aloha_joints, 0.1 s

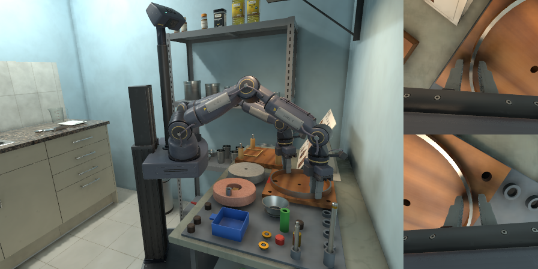R joints 4 60 -46 60 25 61 -46, 569 -448 53, 0 0 -100, 13 -99 0, 24. L joints -43 87 -5 35 -16 69 56, 540 -221 55, 10 1 -99, 13 -99 0, 24. Torso joints 547. Base. Camera 180 -1244 503, -2 97 -25, 100 1 -5
[-0.743, 1.518, -0.081, 0.605, -0.277, 1.196, 0.970, 0.22, 0.065, 1.049, -0.811, 1.051, 0.428, 1.060, -0.803, 0.22, 0.547, 0.000, 0.000, 0.000]

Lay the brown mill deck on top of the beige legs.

[-0.741, 1.527, -0.082, 0.608, -0.277, 1.183, 0.972, 0.22, 0.071, 1.059, -0.806, 1.049, 0.430, 1.050, -0.804, 0.22, 0.548, 0.000, 0.000, 0.000]
